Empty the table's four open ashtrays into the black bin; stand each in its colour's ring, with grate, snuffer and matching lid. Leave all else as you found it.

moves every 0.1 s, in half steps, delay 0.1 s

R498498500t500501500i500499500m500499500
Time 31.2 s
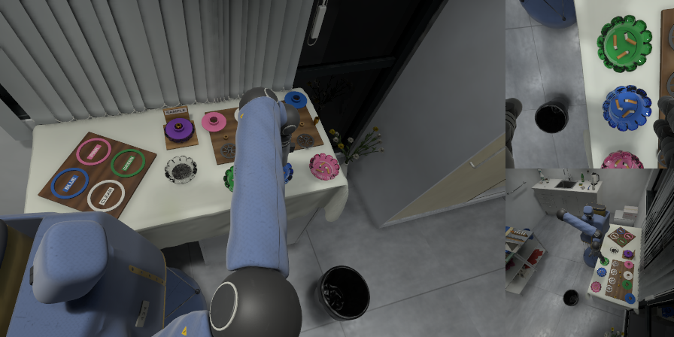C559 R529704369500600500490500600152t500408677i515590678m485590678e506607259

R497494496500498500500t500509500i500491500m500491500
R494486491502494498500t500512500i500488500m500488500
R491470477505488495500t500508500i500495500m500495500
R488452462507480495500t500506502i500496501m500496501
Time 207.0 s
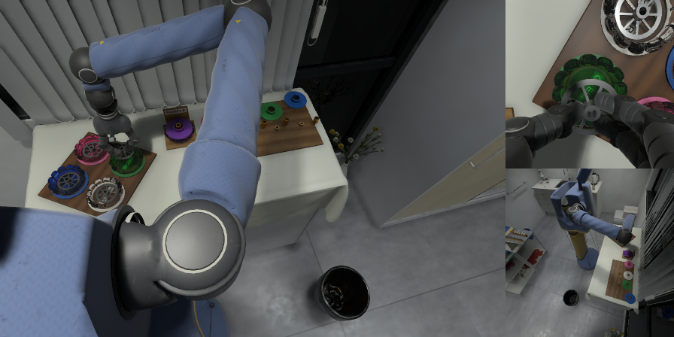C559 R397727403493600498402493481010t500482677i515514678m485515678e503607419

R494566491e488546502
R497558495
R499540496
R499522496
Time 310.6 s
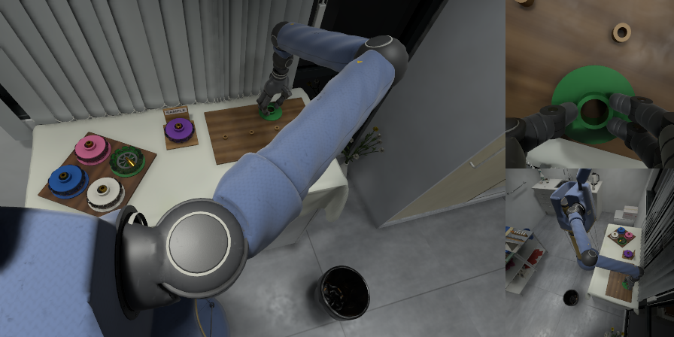C559 R539741475497600498414497448034t500475675i515531677m485531677e579606385

R491422494e503468495
R475422485e501464496
R452436475
R423464460
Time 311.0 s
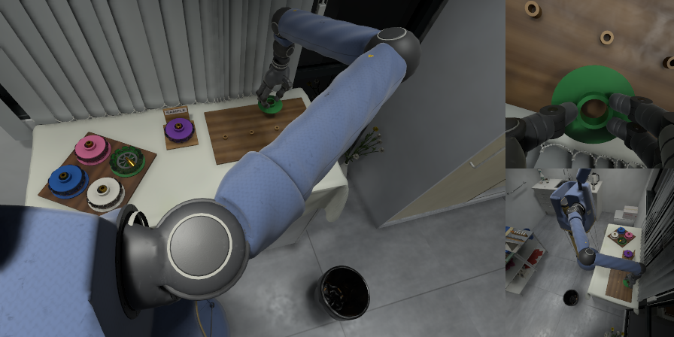C559 R534727472497600499414497448034t500475675i515531677m485531677e581599383

R400480449
R386490441e483500516
R381492436e476498521
R379490434e472500524
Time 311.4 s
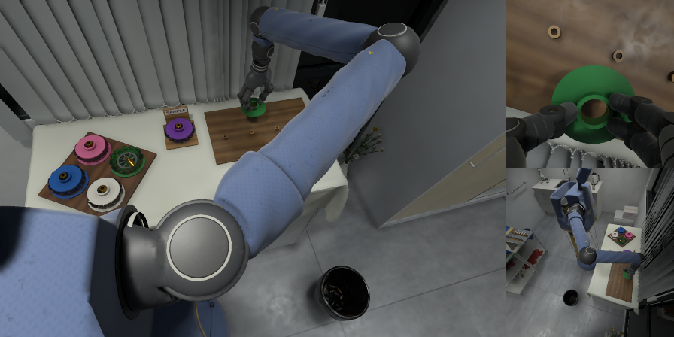C559 R512724461498600499414497448034t500475675i515531677m485531677e578597385

R379492434e469504527
R379490436e463502530
R379490436e452500536
R379492436e447502539
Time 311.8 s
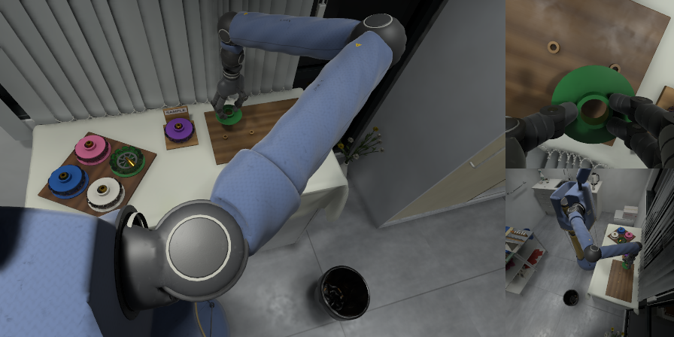C559 R487723448498600499414497448034t500475675i515531677m485531677e570597391

R379492434e443502540
R379492434e437506541
R379490436e431506542
R379490434e429504541
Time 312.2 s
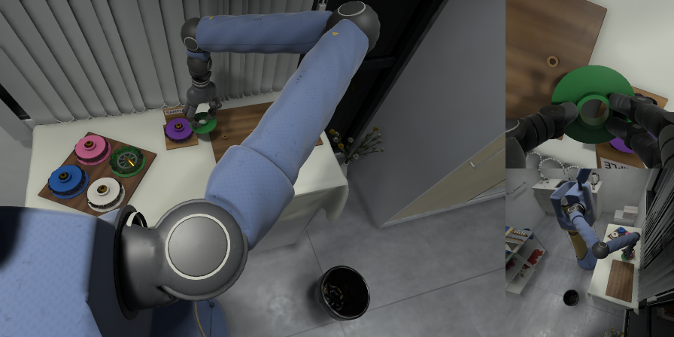C559 R461722435498600499414497448034t500475675i515531677m485531677e556596400

R379492434e421504542
R381492436e416508541
R380490438e410506540
R379494434e403510538
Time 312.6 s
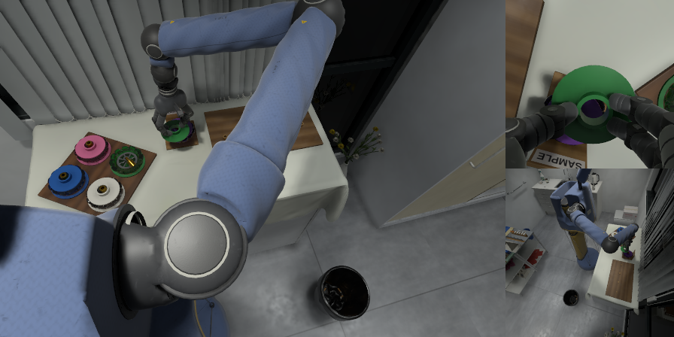C559 R436721422497600498414497448034t500475675i515531677m485531677e537597410

R379490434e399506534
R381490436e392506530
R384490438e393502525
R397494443e404502519
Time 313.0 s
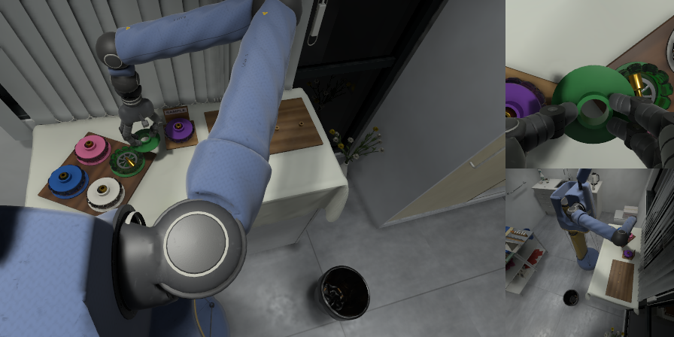C559 R411719410498600498414497448034t500475675i515531677m485531677e513597417

R415492454e410472510
R440494467e431464503
R463494479
R484498489
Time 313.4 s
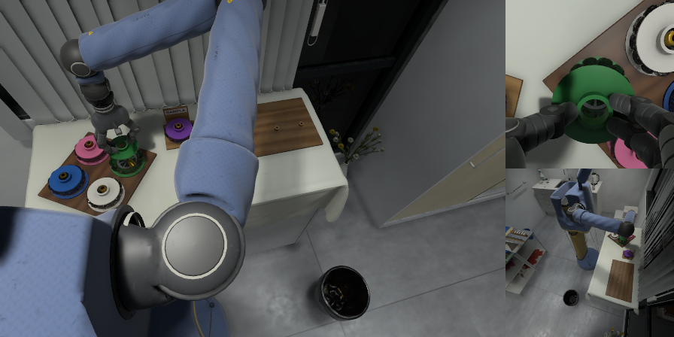C559 R398719403498600499414497448034t500475675i515531677m485531677e498591418

hold
hold
hold
R497512496
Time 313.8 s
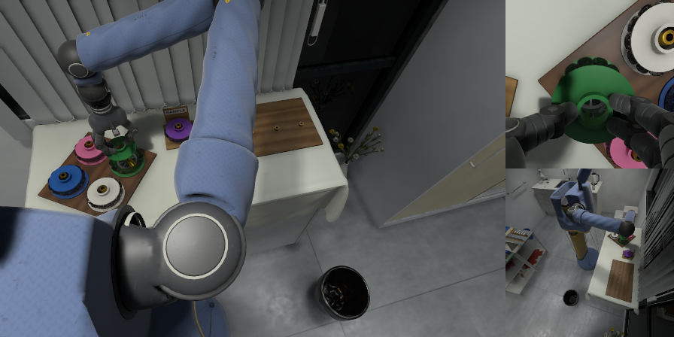C559 R397719403497600498414496448034t500475675i515531677m485531677e497592418

R497528496
R497550496
R498562498
R500554498e493538504
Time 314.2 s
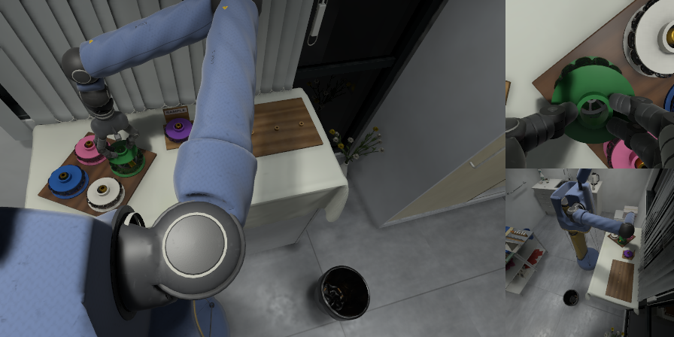C559 R397728402497600498414497448034t500475675i515531677m485531677e496599419

R499536496
R497520496
R499512496
R500506498
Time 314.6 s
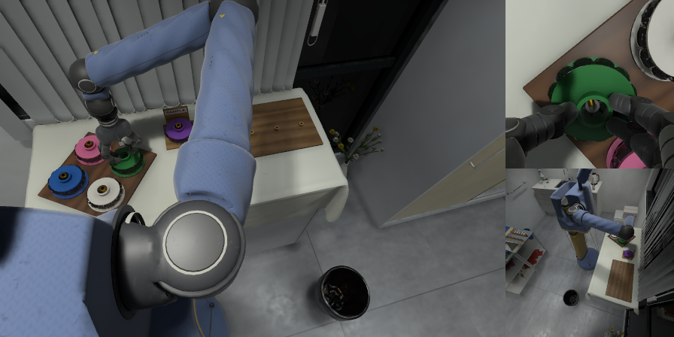C559 R397734402497600498414497448034t500475675i515531677m485531678e495602419

hold
hold
Rt500505499i500496500m500496499
R497504496t500501500i500499500m500499500
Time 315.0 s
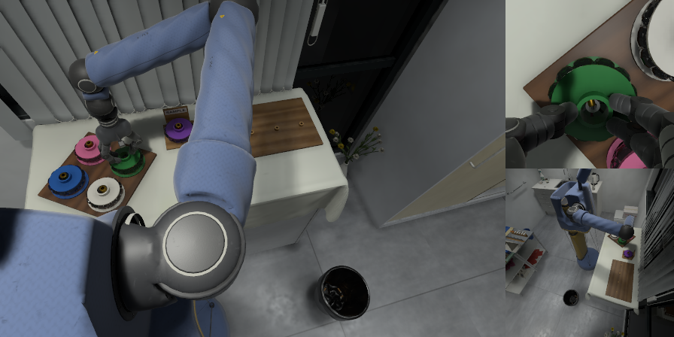C559 R397734402497600498414497448034t500475675i515531677m485531678e495602419

Rt500499500i500501500m500501500
R499504496t500497500i500503500m500503500
Rt500496500i500504500m500504500
Ri500504500m500504500
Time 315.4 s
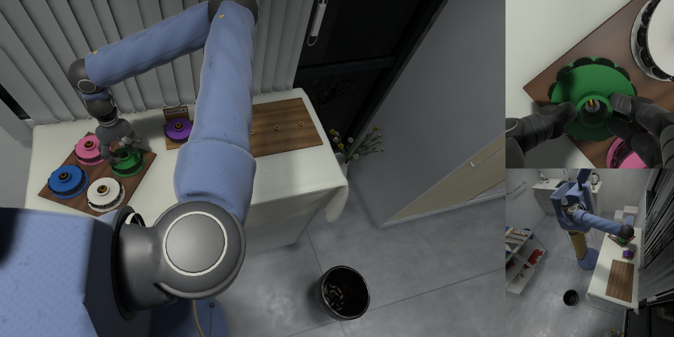C559 R397734402497600498414497448037t500473675i515532677m485534678e495602419

Rt500498501i500502501m500499500
R500496498t500485501i500512501m500507500
R500484498t500472501i500524501m500515500
R499460496t500459499i500536499m500524500
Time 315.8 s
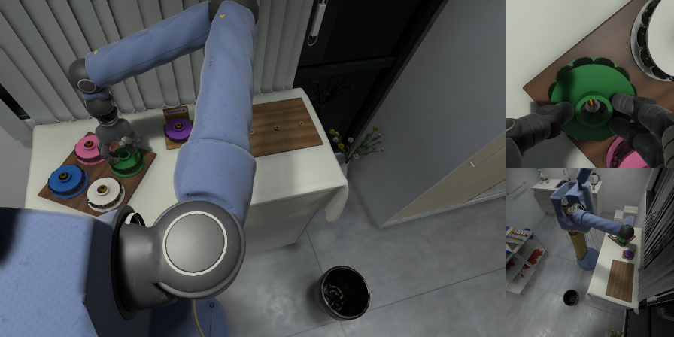C559 R397733402497600498414497448058t500461676i515542678m485540678e495602419

R496434493t500467499i500531499m500528500
R492408479t500478500i500524500m500528500e505438493
R487394458502500500500t500480501i500520501m500527500e496426491
R481394434506500501500t500481502i500515502m500520501e484428489
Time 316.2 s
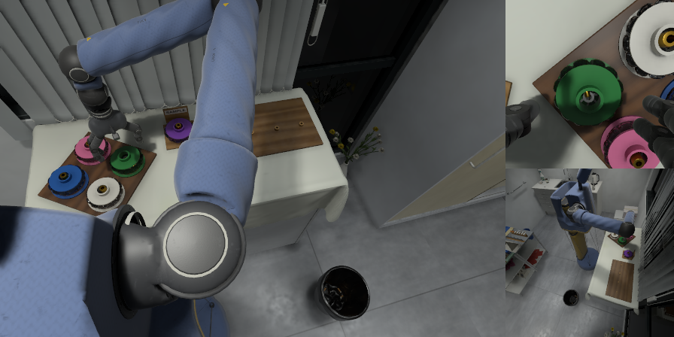C559 R396715398496600499414497448128t500425676i515577678m485573679e496589418

R475406415506500501500t500484501m500512501e469440490
R473412403506500499500t500493501i500507500m500510500e455438489
R472416402506500499500t500495499m500506499e446438486
R474426409506500501500t500498499e444420476
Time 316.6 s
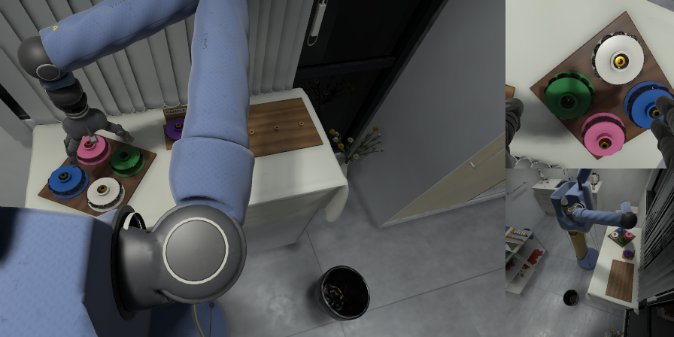C559 R391697380496600505414499448152t500410677i515589678m485590679e487575415

R477436423504500501500e447404468
R484454442502500500500e462428473
R488470462
R494484479
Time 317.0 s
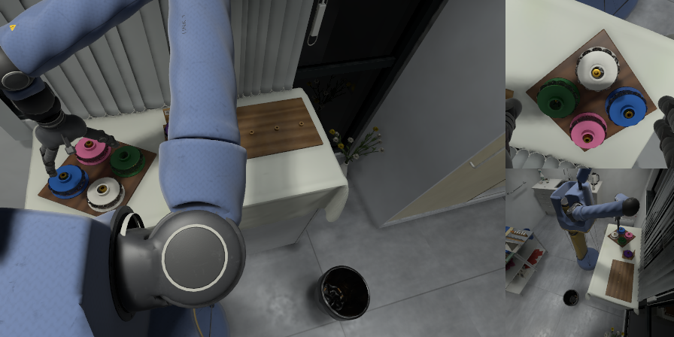C559 R387687368495600508414500449152t500408676i515590678m485590678e477560410

hold
R498498498500500500500
hold
hold
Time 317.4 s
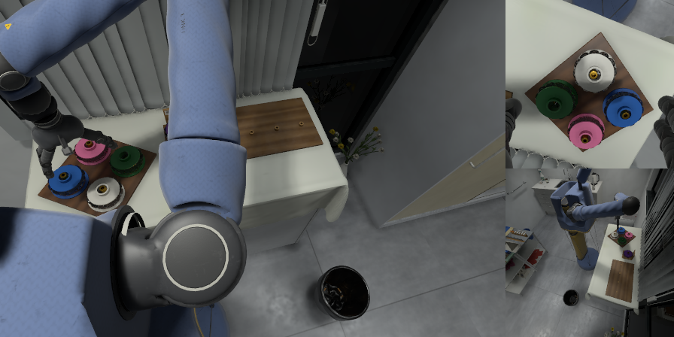C559 R387686367495600507414500449152t500408676i515590678m485590678e477560410

hold
hold
R499500496
hold
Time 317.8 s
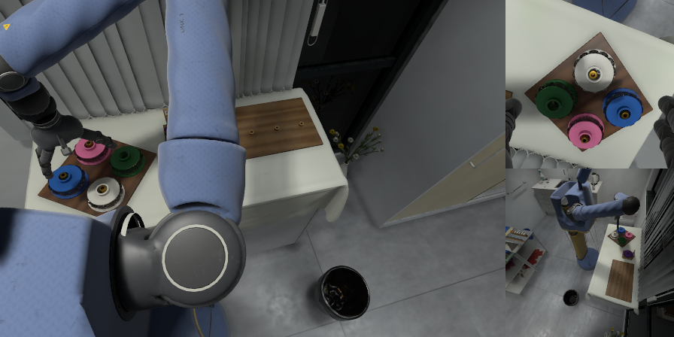C559 R387686367495600507414500449152t500408676i515590678m485590678e477560410

hold
hold
R499504504t500506500i500495500m500495500
R501512516498500498500t500513500i500488500m500488500
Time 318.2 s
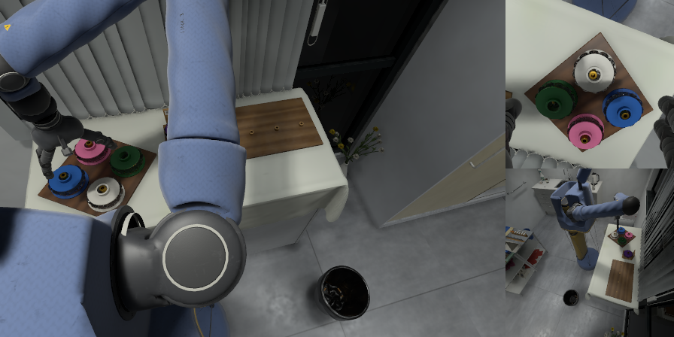C559 R387686367495600508414500448152t500409676i515589678m485589678e477560410

R505528534495500497500m500488500
R508542551495500495500t500510500i500489500m500489500
R512558571495500493500t500507500i500489500m500489500e526546517
R515568585492500491500t500506500i500489500m500489500e526550517
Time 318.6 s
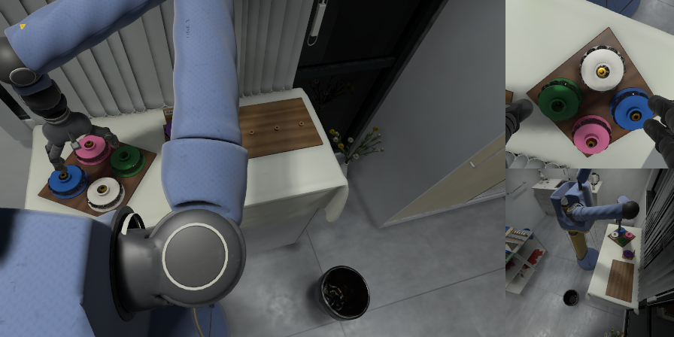C559 R389695378499600503414501448128t500424677i515575679m485574678e481568413

R516574589492500491500t500506500i500489500m500489500e522556518
R513572587492500491500t500506500i500489500m500489500e513554516
R513562575495500493500t500507500i500489500m500489500
R510548561497500495500t500508500i500489500m500489500
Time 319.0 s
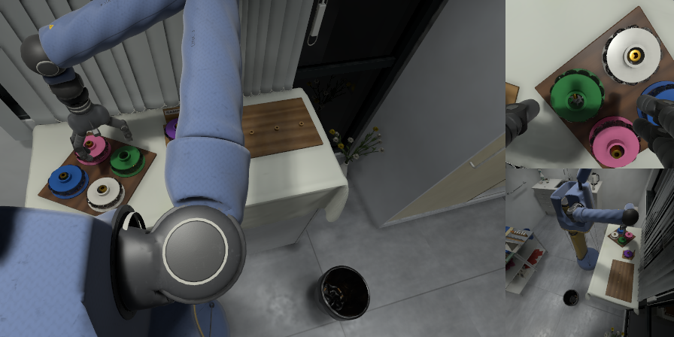C559 R393711397505600496414503448107t500431677i515561678m485561678e484578416

R506530540497500496500t500508500i500489500m500489500
R502518522t500509500i500489500m500488500
R500508508t500509500i500488500m500488500
Rt500509500i500488500m500488500
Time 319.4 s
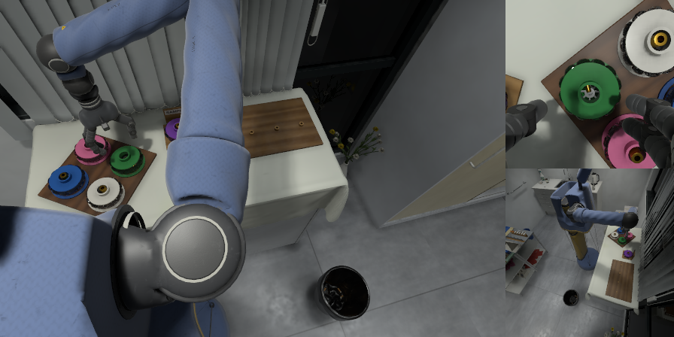C559 R395716403507600494415503448084t500441677i515548678m485547678e484582417

R498498498t500509500i500488500m500488500
Rt500509500i500495500m500495500
Rt500511500i500494500m500495500
Rt500512500i500496500m500496500
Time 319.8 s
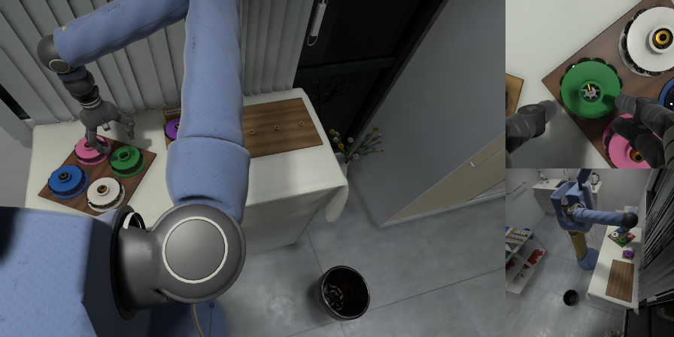C559 R394716403507600495415503448064t500452677i515539679m485538678e484582417

R499500496t500512500
R499512496t500504499i500495499m500495499
R501532496t500510498i500490498m500490498
R505556493t500502500i500500499m500501500e493540507
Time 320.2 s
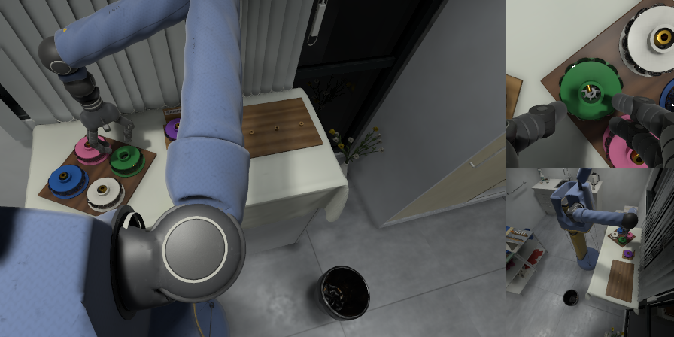C559 R395719403507600495415503448047t500462676i515532678m485532678e484585417

R507572493502500500500i500502500m500503500e489550508
R505562493i500505501m500505501e495542507
R501540496
R501522496
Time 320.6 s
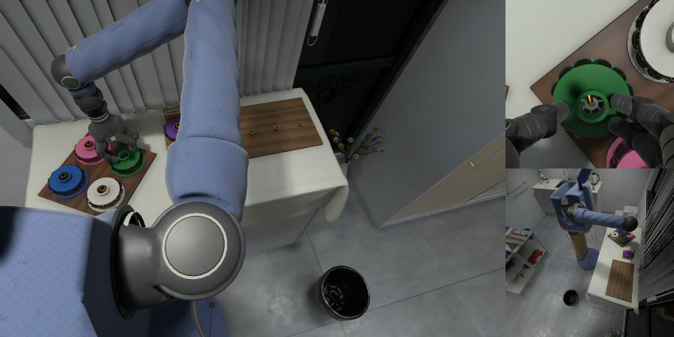C559 R396732402507600495414504448048t500464677i515534678m485534678e482593419

R501512496
hold
hold
hold
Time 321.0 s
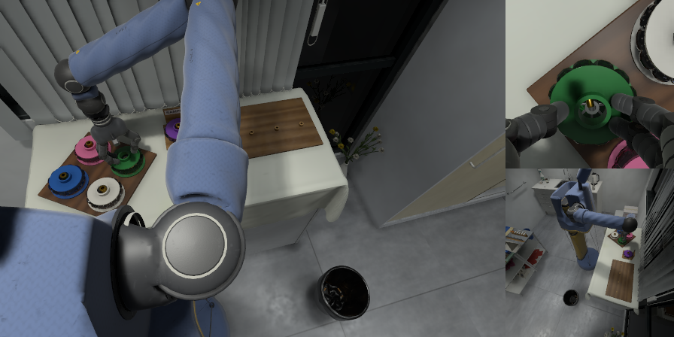C559 R396734402507600496415504448048t500464677i515534678m485534678e482594419

Rt500502500i500498500m500498500
Rt500505500i500495500m500495500
hold
Rt500505500i500495500m500495500
